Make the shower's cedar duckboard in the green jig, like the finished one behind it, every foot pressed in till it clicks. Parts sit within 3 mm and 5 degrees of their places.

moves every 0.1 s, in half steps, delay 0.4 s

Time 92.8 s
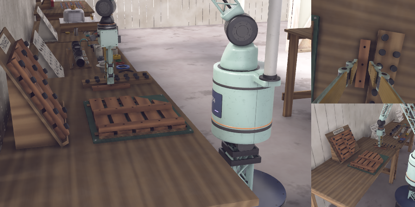C519 R441639746500600500474500597039e496451742

R462500487
R475502491
R487504496
hold
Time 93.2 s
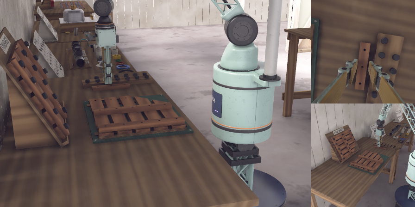C519 R436639745500600500474500597039e494452741

hold
hold
hold
R488504498
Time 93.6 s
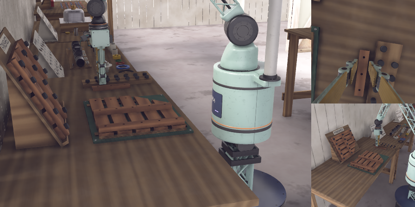C519 R431639743500600500474500597039e492454740

R477510495
R479516495
R490518497
R496518499
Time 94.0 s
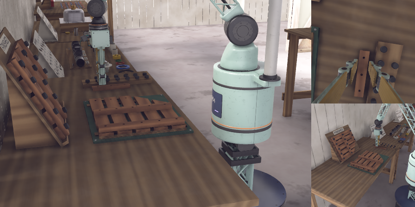C519 R431639743500600500474500597039e492454740

R498518500
R500512500
R502506500
hold
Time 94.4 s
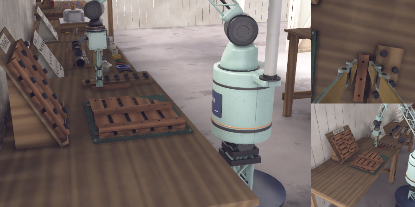C519 R428643742500600500474500597039e488457740

hold
hold
R498500500500500500461
hold
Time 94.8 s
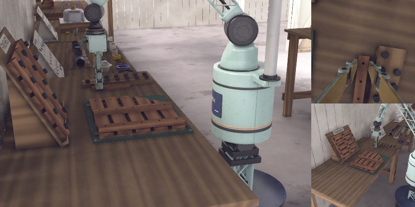C519 R428645742500600500474500597039e487458740

hold
hold
hold
hold
hold
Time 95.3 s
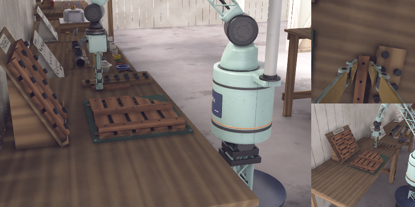C519 R428645742500600500474500597035e487458740

hold
R500484500
R502466498
R503446492
R501438480
R504442459
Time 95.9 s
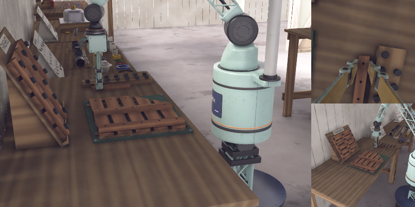C519 R428644742500600500474500597034e488458740

R506456439
R509478416
R511492402
R512500393
